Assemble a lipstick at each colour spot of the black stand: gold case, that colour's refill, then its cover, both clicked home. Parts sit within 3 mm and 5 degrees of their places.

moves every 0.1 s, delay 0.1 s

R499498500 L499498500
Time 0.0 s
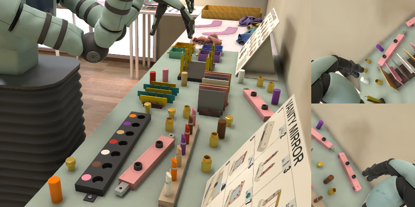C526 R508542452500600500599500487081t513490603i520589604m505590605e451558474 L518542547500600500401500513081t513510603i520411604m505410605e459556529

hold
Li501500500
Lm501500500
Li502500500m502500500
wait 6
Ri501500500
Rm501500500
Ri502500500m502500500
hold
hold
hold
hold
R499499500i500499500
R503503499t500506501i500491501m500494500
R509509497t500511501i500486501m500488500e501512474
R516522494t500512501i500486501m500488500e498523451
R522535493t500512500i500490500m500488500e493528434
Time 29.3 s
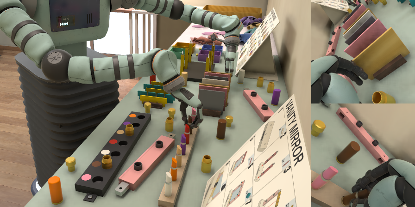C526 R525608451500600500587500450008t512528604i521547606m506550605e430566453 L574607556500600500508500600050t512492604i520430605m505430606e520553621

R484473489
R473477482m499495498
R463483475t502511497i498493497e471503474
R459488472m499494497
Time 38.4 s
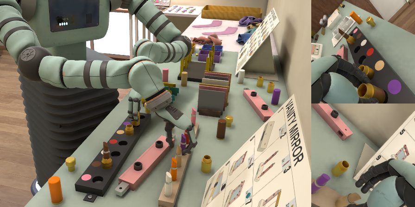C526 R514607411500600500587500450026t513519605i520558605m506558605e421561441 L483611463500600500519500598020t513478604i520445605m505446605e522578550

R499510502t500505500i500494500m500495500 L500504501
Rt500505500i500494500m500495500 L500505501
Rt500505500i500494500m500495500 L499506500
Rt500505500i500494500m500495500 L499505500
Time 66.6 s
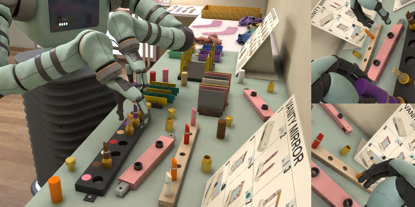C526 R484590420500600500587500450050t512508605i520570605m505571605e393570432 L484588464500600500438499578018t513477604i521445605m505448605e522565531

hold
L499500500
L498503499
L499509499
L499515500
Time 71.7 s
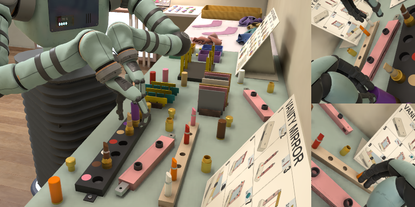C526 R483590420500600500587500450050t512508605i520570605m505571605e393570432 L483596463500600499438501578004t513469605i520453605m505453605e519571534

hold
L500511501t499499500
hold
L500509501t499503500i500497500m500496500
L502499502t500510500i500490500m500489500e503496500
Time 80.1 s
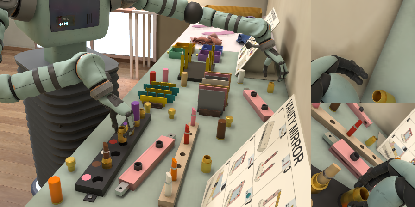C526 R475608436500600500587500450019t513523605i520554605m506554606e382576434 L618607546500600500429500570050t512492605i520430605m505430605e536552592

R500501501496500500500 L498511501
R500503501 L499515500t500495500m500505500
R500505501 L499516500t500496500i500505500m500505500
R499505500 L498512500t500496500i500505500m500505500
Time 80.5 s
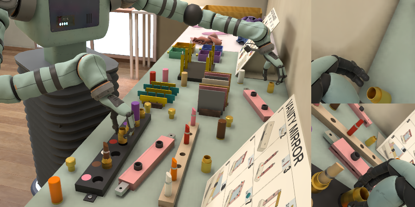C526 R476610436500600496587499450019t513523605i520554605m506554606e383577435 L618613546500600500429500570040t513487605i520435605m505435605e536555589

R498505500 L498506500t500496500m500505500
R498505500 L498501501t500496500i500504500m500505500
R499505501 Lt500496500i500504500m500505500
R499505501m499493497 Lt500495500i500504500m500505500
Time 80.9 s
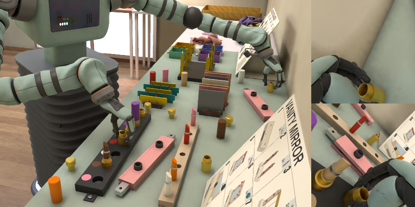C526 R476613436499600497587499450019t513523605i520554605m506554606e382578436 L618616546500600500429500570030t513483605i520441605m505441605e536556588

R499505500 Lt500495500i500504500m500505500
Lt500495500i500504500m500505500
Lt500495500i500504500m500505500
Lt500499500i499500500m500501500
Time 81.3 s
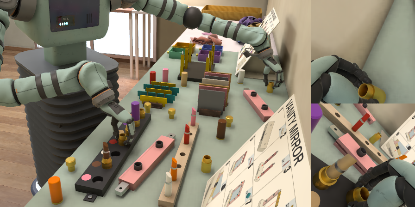C526 R476615436500600496587499450018t513522605i520553605m505553605e382579437 L618616546500600500429500570021t513479605i521445605m505446606e536556588

Lt500494499i499501500m500502499
Lt501490497i499503499m500503498
Lt501488497i499505499m500505498
hold
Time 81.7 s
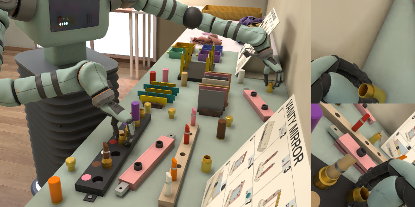C526 R476615436500600496587499450018t513522605i520553605m505553605e382579437 L618616546500600500429500570019t513477605i520445605m505446605e536556588

Lt500489497i499506498m500507498
Rt500509498i499496499m500495498 L498497499
Rt500503500i500499500m500498500 L496493495
R499499500t500499500i500501500m500501500 L492489488
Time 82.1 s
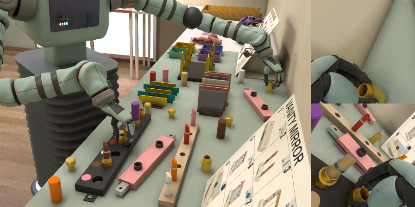C526 R476615436500600496587499450019t513522605i520554605m505553605e382579436 L617615545500600500429500570019t513477605i520446605m506447605e536556589

Rt500499500i500501500 L485486475
Rt500499500i500502500m500502500 L478485463
Rt500498500i500503500m500503500 L473486459500501500500
R498497500t500495500i500506500m500507500 L470486457500502500500
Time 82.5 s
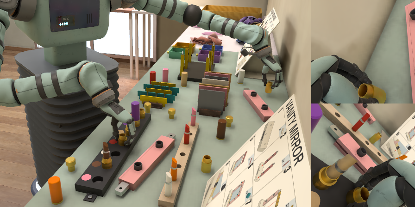C526 R476615436499600497587499450024t513520605i520556605m505556606e382579437 L609610530500600500429500570019t513478605i520446605m506447605e536553591

R499491500t500490500i500511500m500511500 L468487457
R497484500t500489500i500513500m500513500e501493493 L468488458499502500500
R489477497500501499500e493489490 L467489460
R479473494 L466489460500502501500
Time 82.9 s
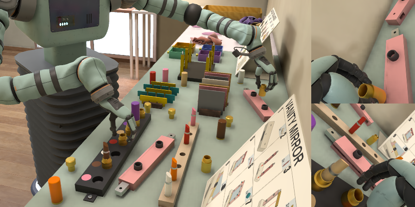C526 R474609436500600496586498450047t512509605i520569605m505569606e381576434 L596606511500600500431500572019t513478605i520446605m506447605e537553588

R467474490501502500500 L465489461500502501500
R458476487501504500500 L464490461499502500500
R455477485501505500500 L463490462499503500500
R454480485502506501500t500501500 L462490463500503500500
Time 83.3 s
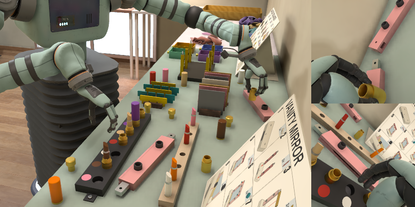C526 R458598430501600497584498445050t512508605i520570605m505570606e366569430 L581602494500600500433500575019t513478605i520446605m506447605e538555581

R454481485502506501500 L462491464500502500500
R454482485501505500500 L462491465500502501500
R457485486501504500500 L461492466500503501500
R463489488501503501500 L460491466500503500500
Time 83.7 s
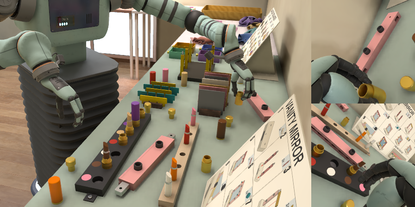C526 R438591423501600500579499439050t512508605i520570605m505570606e346558430 L564599478500600500436500577019t513478605i520446605m506447605e537558569

R474494492 L459492467500503500500
R485498495 L459493467
R493499498 L459493469499502500500
L458493470499503500500
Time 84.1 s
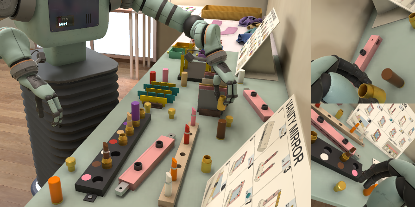C526 R430590421500600500579500438050t512508605i520570605m505570606e338552432 L546596462500600500439500579019t513478605i520446605m506447605e535560555

L457494471500503500500
L456495472500502500500
L455495473500502500500
R500499501 L455495473500503501500
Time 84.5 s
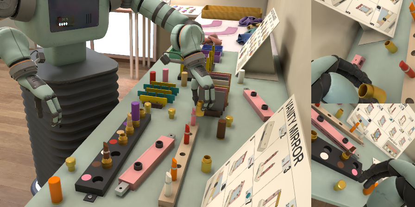C526 R430590421500600500579500438050t512508605i520570605m505570606e338552432 L527594449500600500442500581019t513478605i520446605m506447605e529562540

L455496474
L454498476499502500500
L453499477499502500500i500505499m499506497
L453499478499502500500
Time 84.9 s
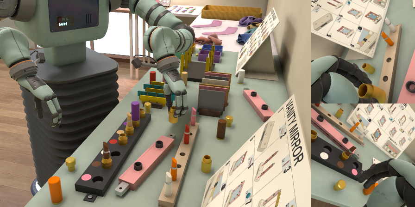C526 R430590420500600500579500438050t512508605i520570605m505570606e338552432 L506594437500600500444500583019t513477605i520446605m506447605e519563526

L453502479500502500500
L453505481500502500500e471497473
L453509483e470498476
L454513485499501500500e468501479
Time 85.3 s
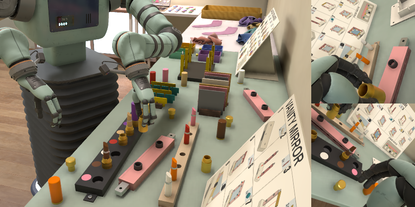C526 R430590420500600500579500438050t512508605i520570605m505570606e338552432 L485597428500600501446499584019t513477604i520446605m505447605e506563514

L461518488499502500500
L470522492
L483520497
L494514500
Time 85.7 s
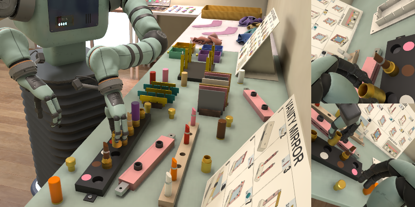C526 R430590420500600500579500438050t512508605i520570605m505570606e338552432 L472606423500600500448500585019t513477604i520446605m505447605e496565509

L500506501
hold
hold
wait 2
L500498502
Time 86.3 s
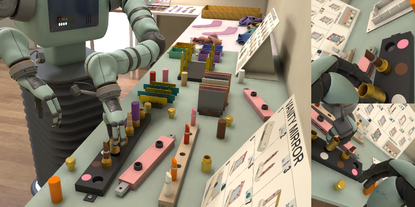C526 R430590420500600500579500438050t512508605i520570605m505570606e338552432 L472608423500600500448500585019t513477604i520446605m505447605e495565509

R501498502 L501499503
L502499503
hold
R500499502
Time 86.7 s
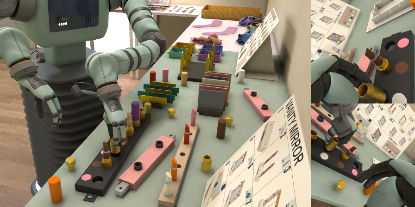C526 R431590421500600500579500438050t512508605i520570605m505570606e338552432 L472608423500600500448500585019t513477604i520446605m505447605e496566510

hold
hold
L500499501
L500500501
L500502501
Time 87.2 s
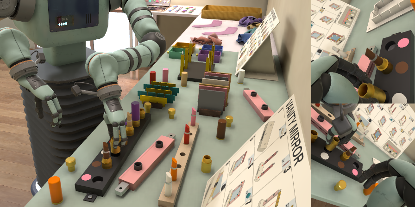C526 R431590421500600500579500438050t512508605i520570605m505570606e338552432 L472609423500600500448500585019t513477604i520446605m505447605e496566510

L500504501
L500505501
L500505501
L500504502
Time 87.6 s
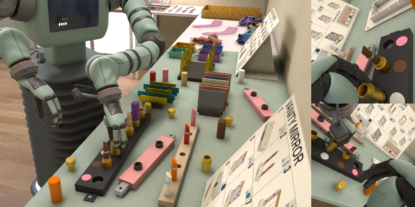C526 R431590421500600500579500438050t512508605i520570605m505570606e338552432 L472611423500600500448500585019t513477604i520446605m505447605e495567510

L500504502
L500505502
L500505502
L500503501
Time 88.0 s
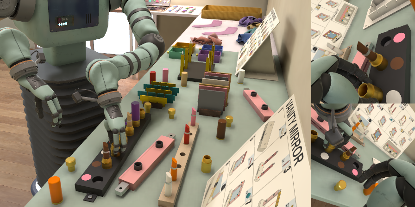C526 R431590421500600500579500438050t512508605i520570605m505570606e338552432 L472614423500600500448500585019t513477604i520446605m505447605e494568510

L500501501
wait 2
L500499501t500492498i499503499m500504499
L500498502t500498500i500501500m500501500
L500498502t500501500i500499500m500499500
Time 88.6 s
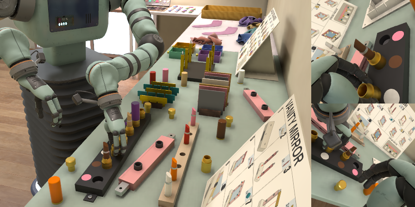C526 R431590421500600500579500438050t512508605i520570605m505570606e338552432 L472614423500600500448500585019t512478604i520446605m505447605e494568510

Lt500501500i500499500m500499500
Lt500502500i500498500m500498500
L500497502t500502500i500497500m500497500
L500491501t500506500i500493500m500492500
L501484502t500511500i500489500m500488500
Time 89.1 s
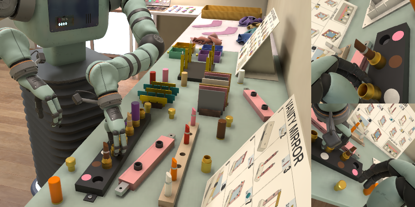C526 R431590421500600500579500438050t512508605i520570605m505570606e338552432 L472614423500600500448500585025t512481605i521443605m505444605e495567510

L509479506t500510500i500488500m500488500e512494501
L518476511m500492500e520494506
L528477517e527497513
L536478522
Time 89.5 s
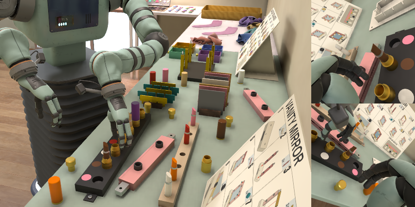C526 R431590421500600500579500438050t512508605i520570605m505570606e338552432 L477605426500600500448500585048t512491605i521430605m505431605e503566514

L540480524
L541481524
L541483524i499500500
L541484524
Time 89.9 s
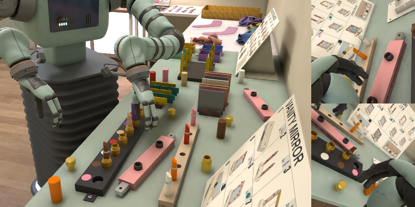C526 R431590421500600500579500438050t512508605i520570605m505570606e338552432 L495597436500600499448500585049t512491605i521430605m505430605e517565525

L541485525
L541485524e525490526
L537488522
L531491519
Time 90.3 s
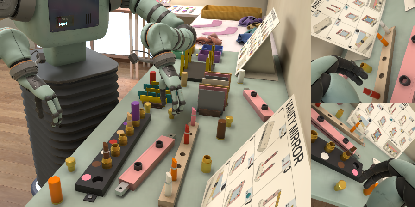C526 R431590421500600500579500438050t512508605i520570605m505570606e338552432 L513591447500600500448500585049t512492605i520430605m505430605e528562537

L522495514
L513499509
L506500504
hold
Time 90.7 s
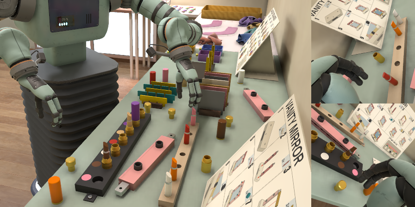C526 R431590421500600500579500438050t512508605i520570605m505570606e338552432 L521590452500600500448500585049t512492605i520430605m505430605e530561542

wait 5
L499499501
hold
hold
hold
B501497503
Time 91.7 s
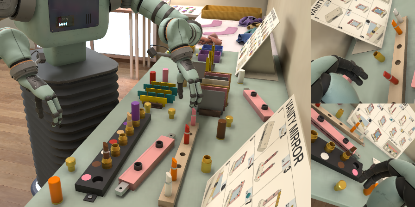C526 R431590421500600500579500438050t512508605i520570605m505570606e338552432 L521590452500600500448500585049t512492605i520430605m505430605e530561542

B505488511
B511475523
B516463534
B520454541
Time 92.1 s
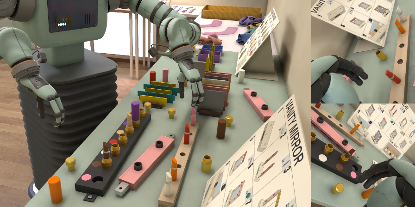C526 R434589416499600499582500442050t512508605i520570605m505570606e341552418 L523590451500600499444500583049t512492605i520430605m505430605e525561540

B523448547
B525446549
B524447548
B521452544
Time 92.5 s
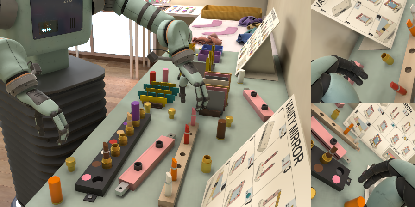C526 R441590396500600500589500454050t512508605i520570605m505570606e350552386 L524590444500600500432500574049t512492605i520430605m505430605e515561534

B518460537
B513471527
B507484515
hold
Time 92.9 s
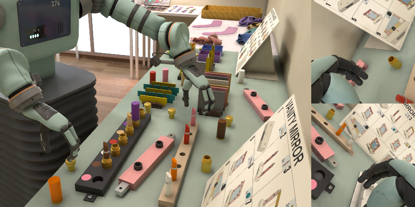C526 R449591384500600500593501464050t512508605i520570605m505571606e358552368 L527590439500600500425500566049t512492605i520430605m505430605e509561530

hold
hold
hold
hold
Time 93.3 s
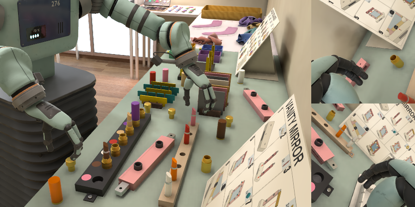C526 R449590385500600500593500464050t512508605i520570605m505571606e357552368 L527590441500600500425500566049t512492605i520430605m505430605e509561530

hold
hold
hold
hold
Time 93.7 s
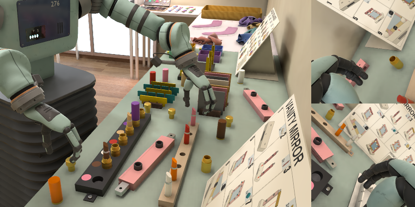C526 R449590384500600500593500464050t512508605i520570605m505570606e357552368 L527590440500600500425500566049t512492605i520430605m505430605e509561530

hold
R505496505 L503496503
R511494511 L509494506
R522496519 L519500513500501500500
